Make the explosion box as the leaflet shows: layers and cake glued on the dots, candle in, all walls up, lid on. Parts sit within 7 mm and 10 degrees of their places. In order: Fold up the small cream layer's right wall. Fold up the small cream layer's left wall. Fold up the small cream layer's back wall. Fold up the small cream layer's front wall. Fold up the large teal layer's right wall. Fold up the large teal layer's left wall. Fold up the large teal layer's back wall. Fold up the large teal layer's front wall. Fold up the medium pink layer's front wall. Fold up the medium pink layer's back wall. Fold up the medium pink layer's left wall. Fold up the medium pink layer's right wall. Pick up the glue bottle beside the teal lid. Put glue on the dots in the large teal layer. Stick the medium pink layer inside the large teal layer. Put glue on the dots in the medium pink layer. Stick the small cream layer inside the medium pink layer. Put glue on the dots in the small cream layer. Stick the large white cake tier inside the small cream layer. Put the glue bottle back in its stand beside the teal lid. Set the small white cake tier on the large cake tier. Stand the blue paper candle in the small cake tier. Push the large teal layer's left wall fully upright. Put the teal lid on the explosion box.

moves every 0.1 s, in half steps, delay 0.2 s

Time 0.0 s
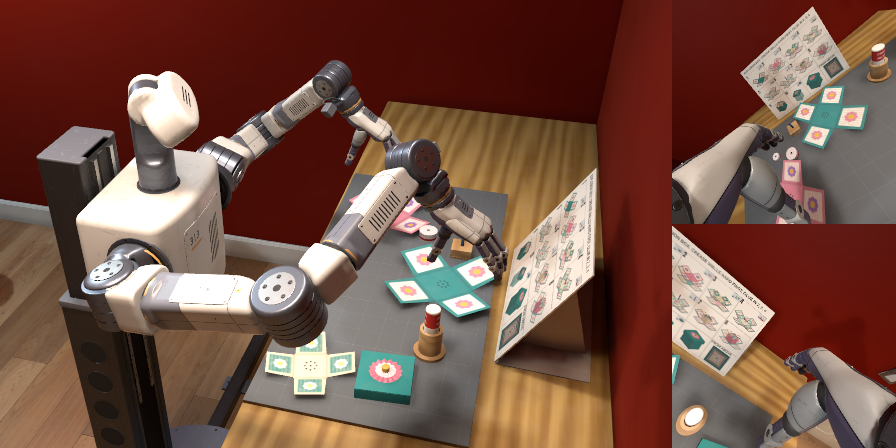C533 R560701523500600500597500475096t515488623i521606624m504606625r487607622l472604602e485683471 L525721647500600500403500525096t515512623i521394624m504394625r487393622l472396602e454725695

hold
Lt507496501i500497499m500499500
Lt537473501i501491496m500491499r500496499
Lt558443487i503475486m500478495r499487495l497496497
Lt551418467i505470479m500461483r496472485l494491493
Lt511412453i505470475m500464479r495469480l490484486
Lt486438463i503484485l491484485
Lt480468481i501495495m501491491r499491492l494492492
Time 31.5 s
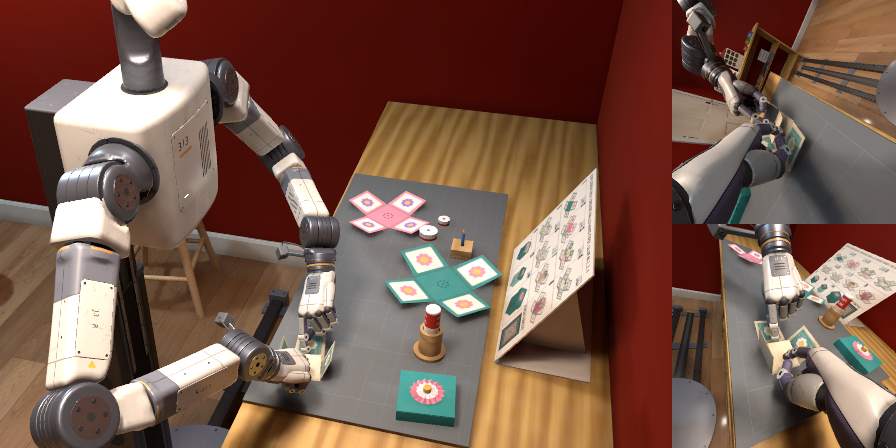C533 R476775519489598518582499558000t533578595i530612620m506540564r490538558l478537554e411706435 L498772556537591483542500591000t533422594i531391622m505460564r490462558l478463555e469718663

L510486579
L511504583i498499499
Ri499496502 L507526554e486468533
L503538516
Ri499496502 L499530490
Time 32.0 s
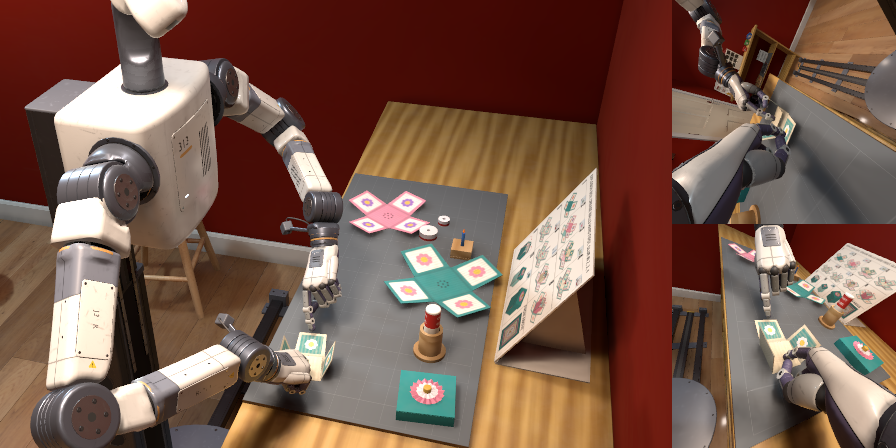C533 R477775519489598518582499558000t533578595i529612621m506540564r490538558l478537554e411706435 L500768574537591483542500591000t533422594i529390622m505460564r490462558l478463555e468705677

L500512484
Ri499497501 L499504487
L499498490
Ri499496501 L498486486
Ri499496501 L499474480
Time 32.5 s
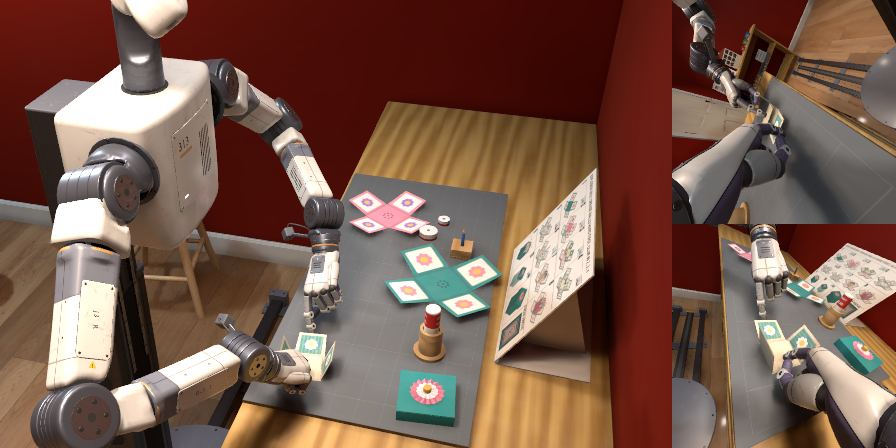C533 R477775519489598518582498558000t533578595i529611621m506540564r490538558l478537554e411706435 L500773572537591483542500591000t533422594i529391622m505460564r490462558l478463555e467708674

Ri499496501 L496466471500498500500i499496499
Ri499495501 L495466464
L495470454i499498499
Ri500495502 L495476449i500498499
Ri500494502 L494488447
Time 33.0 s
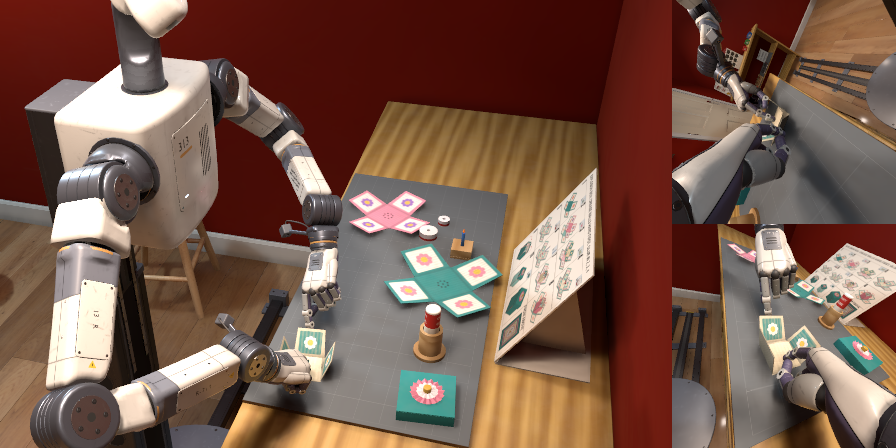C533 R477775519489598518582498558000t533578595i528610621m506540564r490538558l478537554e411706435 L499766565537591483541500591000t533422594i529390622m505460564r490462558l478463555e469712670

L494500450i500499499
R497506497497498503500i500496502 L496516459
Ri499495502 L496522471
Ri499496502 L500504497
R497502500 L503482521i500501501
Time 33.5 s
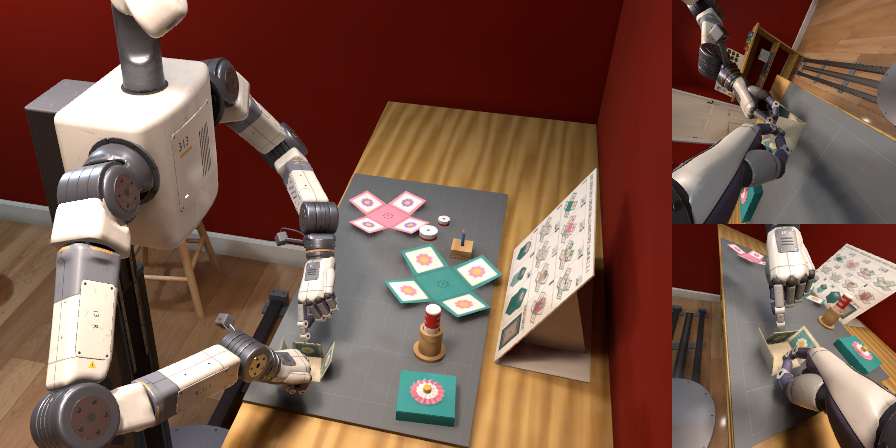C533 R477775519489598518581498558000t533578595i529610621m506540564r490538558l478537554e411706435 L498766553537591484541500591000t533422594i529389621m505460564r490462558l478463555e470720660

R497490497 L507482542
R498478491 L507494547
R499472474 L503502534
R497480460i500501499 L502502514
R495504467i501504499 L500500497
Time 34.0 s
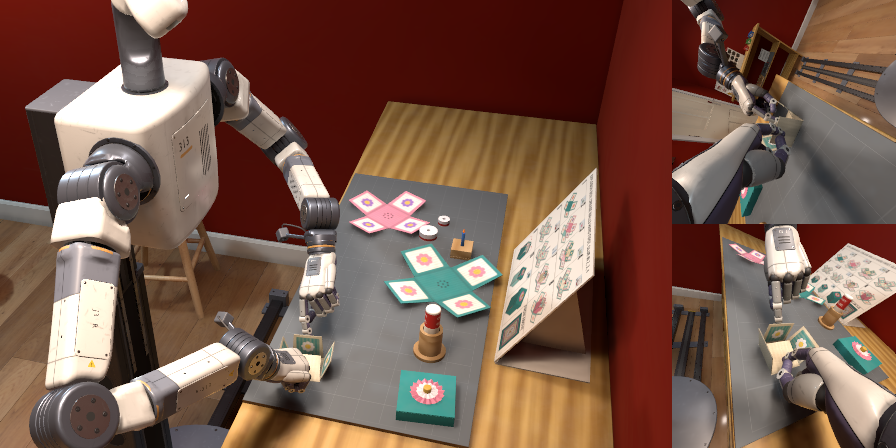C533 R476772517488598517581500558000t533578595i528606623m506540564r490538558l478537554e410703433 L499764561537591483541500591000t533422594i528390621m505460564r490462558l478463555e470714667

R497526484i501504498 L499498487
R499528498 L496498474
R500520503 L495502464
R500510503i500501500 L496516461
Ri500500501 L495532467
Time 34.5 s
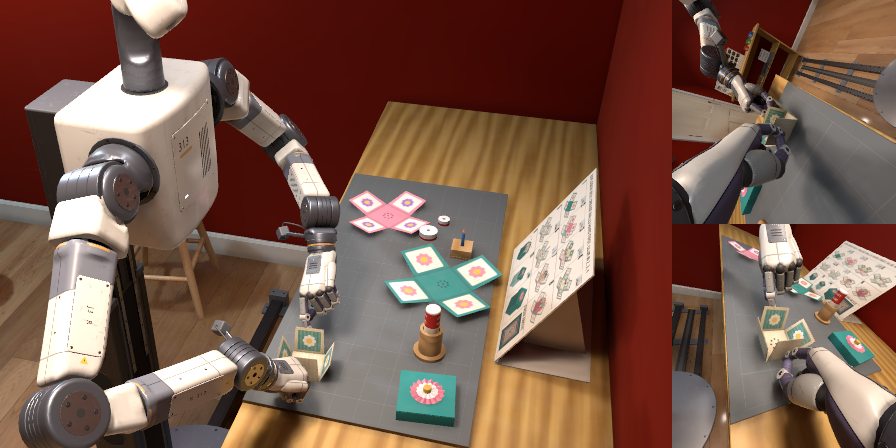C533 R476774512488598517581500558000t533578595i529609621m506540564r490538558l478537554e409701432 L498764558537591483541500591000t533422594i528390621m505460564r490462558l478463555e470717664

Ri500501500 L496536480
L498530491i500498499
Ri501502499 L499524498i501498499
L500522500
R502500499 L501514502
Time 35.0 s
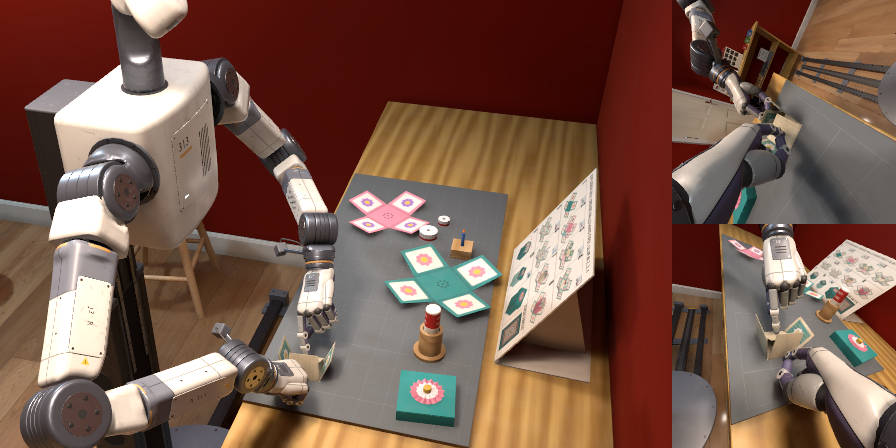C533 R476775512488598517581500558000t533578595i528609622m506540564r490538558l478537554e409701432 L498771552537591483541500591000t533422594i528390621m505460564r490462558l478463555e469721659

hold
hold
Li501501501
hold
Li501502501
Li502501500
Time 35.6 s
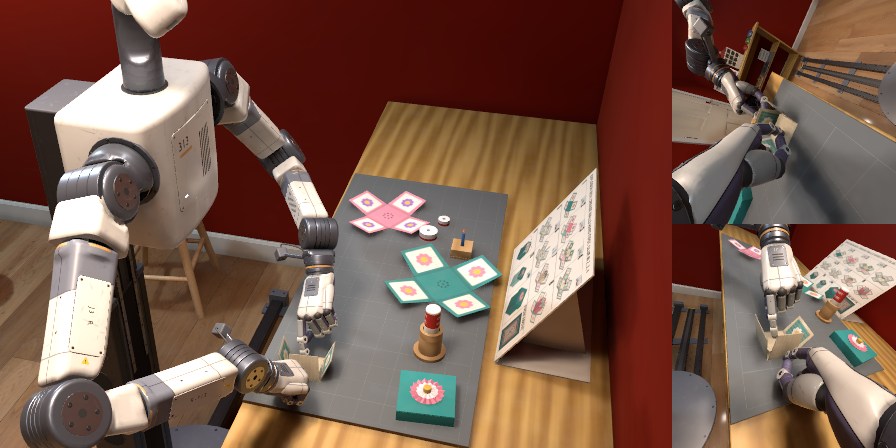C533 R476775512488598517581500558000t533578595i529610622m506540564r490538558l478537554e409701432 L498773552536591482541501591000t533422594i528389621m505460564r490462558l478463555e469721659

hold
Ri501501499 Li502502500
L500498500i502503501
R500498500 L502488499
R500496500 L503476503i501503501
L504466510e502492509
R499488496i499500501 L504464523i499500500
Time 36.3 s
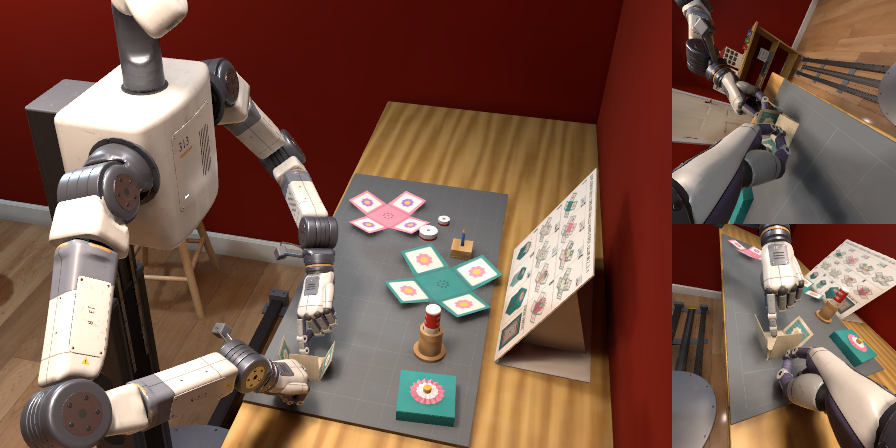C533 R476775512488598517581500558000t533578595i529610621m506540564r490538558l478537554e409701432 L498770552537591483541500591000t533422594i530391622m505460564r490462558l478463555e470721659

R499468493 L503464537i499499500
R499446493 L506462537i499498500
R499430496i500499500 L504462523
R501432504 L501464502
R502452517 L497470481
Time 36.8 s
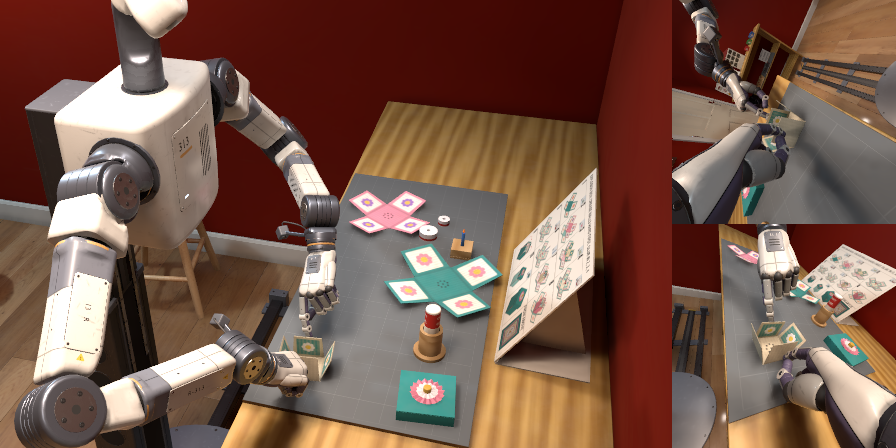C533 R475765511488598517581500558000t533578595i529610622m506540564r490538558l478537554e409696429 L499761559537591483541500591000t533422594i529390622m505460564r490462558l478463555e471715666

R503476531 L495480467
R507496542 L495494457
R506514537 L496514461
R503534521 L497534479
R499536498 L500536503
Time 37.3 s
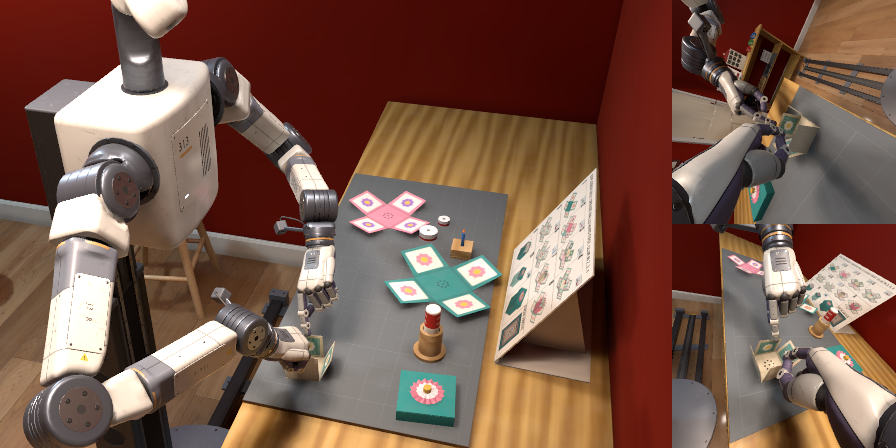C533 R477760518488598517581500558000t533578595i529610621m506540564r490538558l478537554e412700432 L498757552537591484541500591000t533422594i529390622m505460564r490462558l478463555e473719659

R496522477 L501522523
R494508463 L503508537
R495504457 L505502543
R495492464 L506490537
R497466479 L503468521
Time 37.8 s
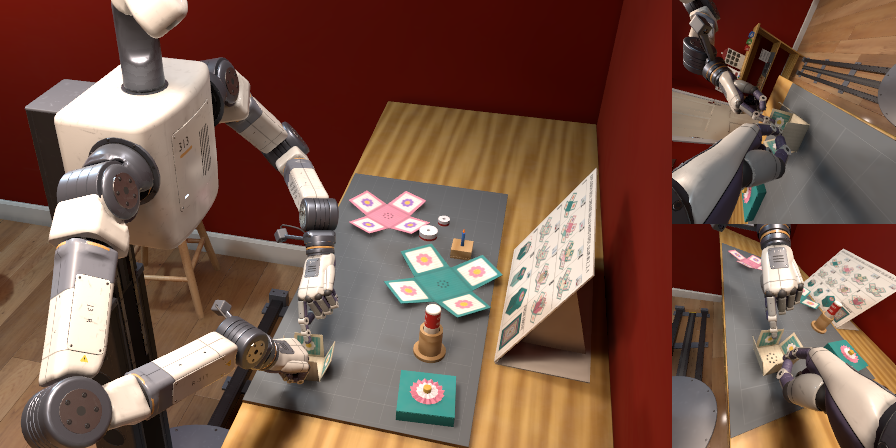C533 R476765513488598517581500558000t533578595i529610621m506540564r490538558l478537554e409698430 L498762557537591484541500591000t533422594i529390622m505460564r490462558l478463555e471716664

R498460491 L501460510
R500476497
hold
L502500499
hold
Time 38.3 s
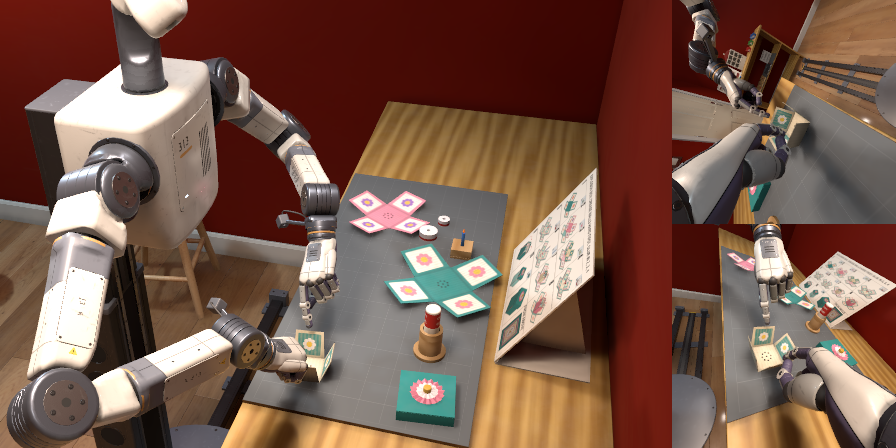C533 R475759510488598517581500558000t533578595i529610621m506540564r490538558l478537554e408693427 L499757560537591483541500591000t533422594i529390622m505460564r490462558l478463555e472713668

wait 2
R500498500
Re502498496 L500498500e499508498
R500498500e502504493 Le502516499
Re502512493 Le506522500
Re499518493 Le511526501
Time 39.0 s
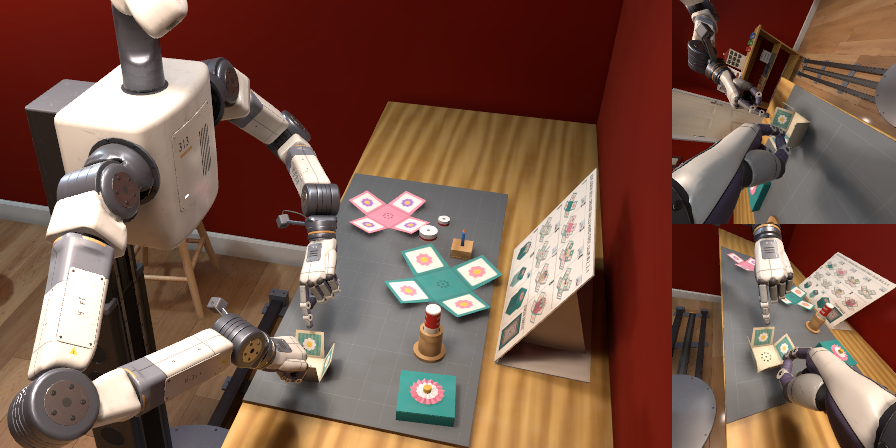C533 R475759510488598517581500558000t533578595i529610621m506540564r490538558l478537554e409693427 L499757560537591484541500591000t533422594i529390622m505460564r490462558l478463555e472714667

Re499520493 Le513530499
Re499522493 Le513532499
Re501522492 Le516532500
Re502522493 Le516532500
R500500500e500522494 Le514530498
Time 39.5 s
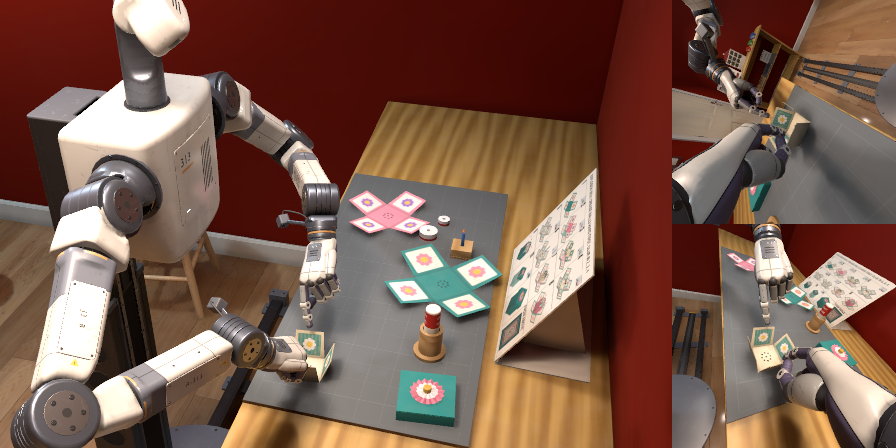C533 R475759510488598517581500558000t533578595i529610621m506540564r490538558l478537554e409698425 L499756560537591483541500591000t533422594i529390622m505460564r490462558l478463555e475722667

Re499518496 L500500500e511524498
Re500514497 L500502500e509518498
R500502500 L500502500e506512498
R500502500
hold
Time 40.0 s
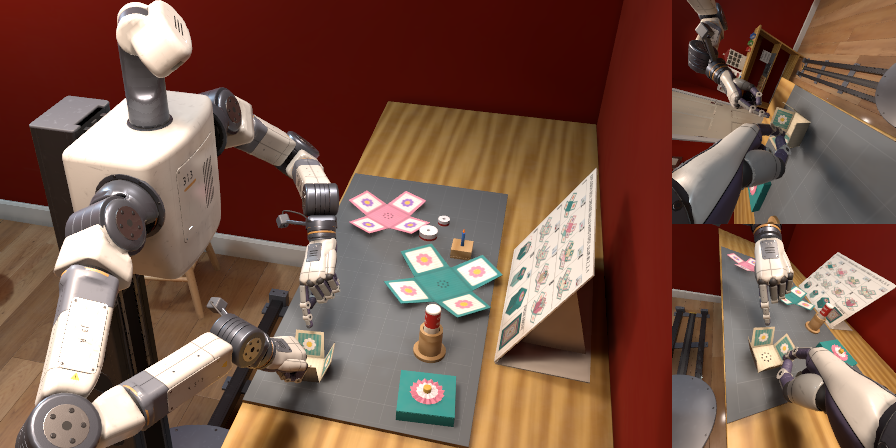C533 R475759510488598517581500558000t533578595i529610621m506540564r490538558l478537554e409703424 L499757560537591484541500591000t533422594i529390622m505460564r490462558l478463555e478727667

hold
hold
R531496502498498501500 L518502511500496503500
R563490506495494504500 L539502524501490507500
R594486511497492505500 L559504534502486509500
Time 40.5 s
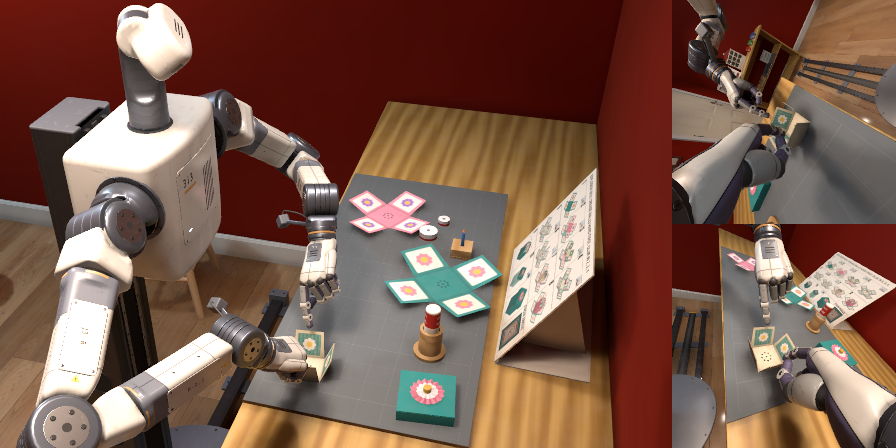C533 R477759510488598516581500559000t533578595i529610621m506540564r490538558l478537554e411704425 L500757561537592484540500591000t533422594i529390622m505460564r490462558l478463555e478727668

R606484512495490507500 L567506540502486509500
R608482512494490505500 L568506542501488507500
R608482512495492504500 L568504542502488506500
R610482513495492504500 L568506542502486506500
R610484511494492505500 L568506542502486506500
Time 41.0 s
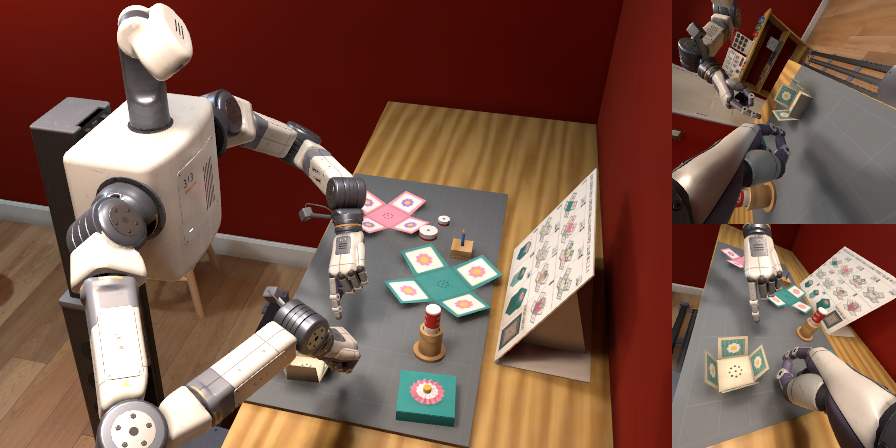C533 R503754512482598511576507565000t533578595i529610621m506540564r490538558l478537554e436713433 L516758571532594489530501596000t533422594i529390622m505460564r490462558l478463555e479720672

R611484512494492505500 L568506542501486507500
R608486512495492504500 L567508540501488507500
R608486512495492504500 L567508540501488507500
R610486511495492504500e592472566 L568508542502486506500
R610488511495492504500 L568510542502486506500
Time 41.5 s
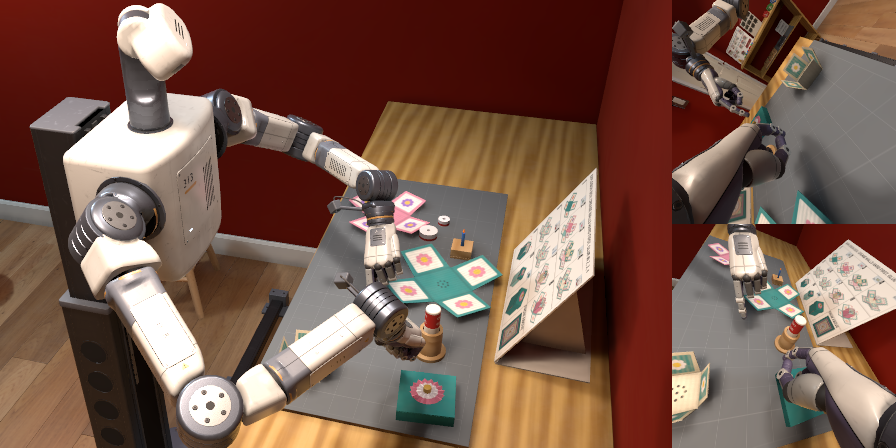C533 R531750515476597506570513570000t533578595i529610621m506540564r490538558l478537554e461712447 L533760581526596494518501598000t533422594i529390622m505460564r490462558l478463555e481717674

R608490512495492504500 L565514541502486506500
R591498511494492505500 L556516534502488506500
R569504506494492502500 L538518523501488507500
R539506503 L520512511501492504500
R514502498497498500500
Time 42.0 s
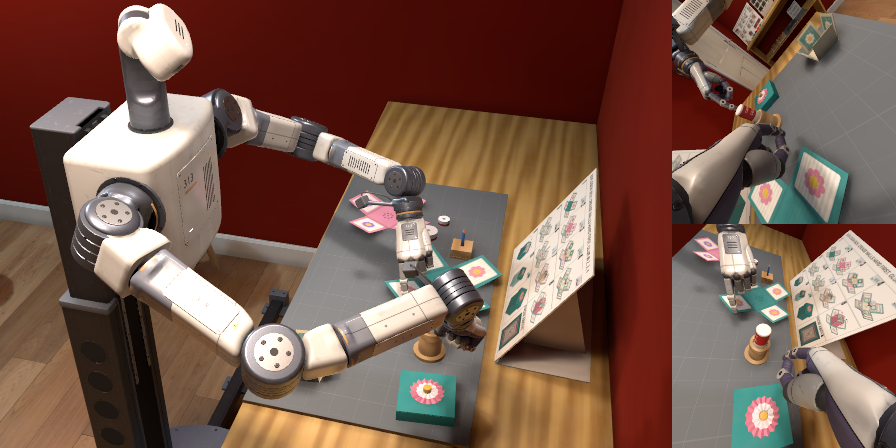C533 R555749518471596500564520575000t533578595i529610621m506540564r490538558l478537554e481703467 L548763591521598498506500600000t533422594i529390622m505460564r490462558l478463555e484717671

hold
hold
hold
B500503499
B500511495
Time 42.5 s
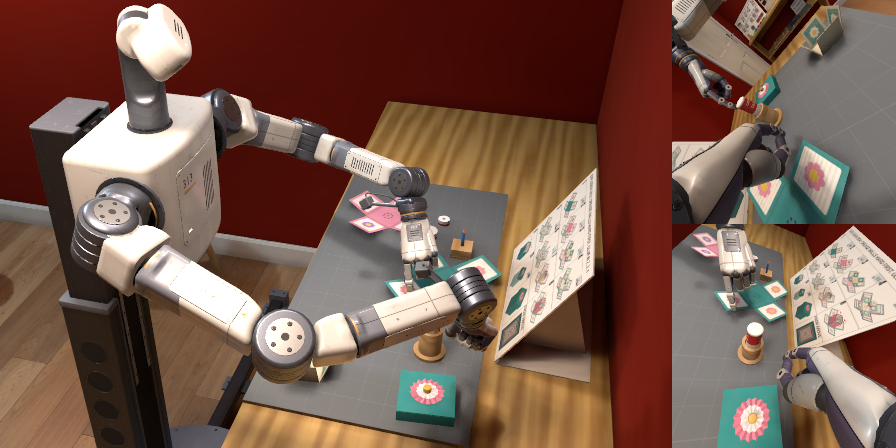C533 R557749517471596498563520575000t533578595i529610621m506540564r490538558l478537554e482703469 L549764591520598499505500600000t533422594i529390622m505460564r490462558l478463555e484717671

B500523490
B500536485
B499546480
R501500507500500500500 B498554477
R500500503 B498560474
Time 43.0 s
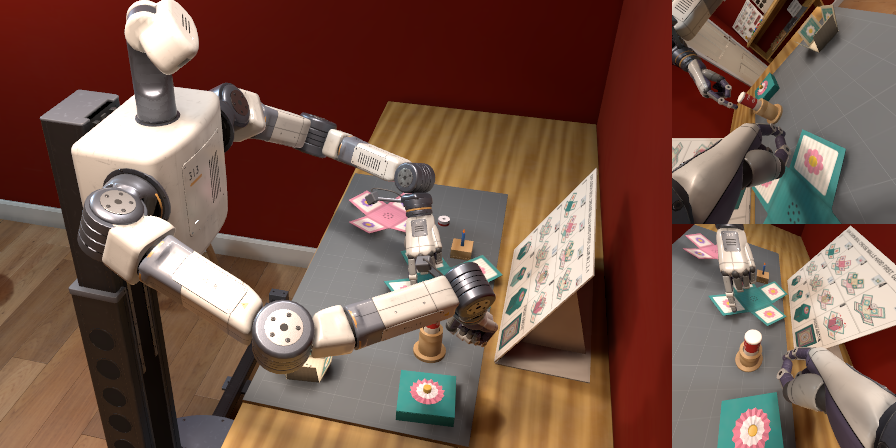C533 R559749524471596500566520572000t533578595i529610621m506540564r490538558l478537554e481703480 L553764599520598498509500600000t533422594i529390622m505460564r490462558l478463555e492717681

B496562473
B494564472
L500500503 B494561474
B493557475
B493550478
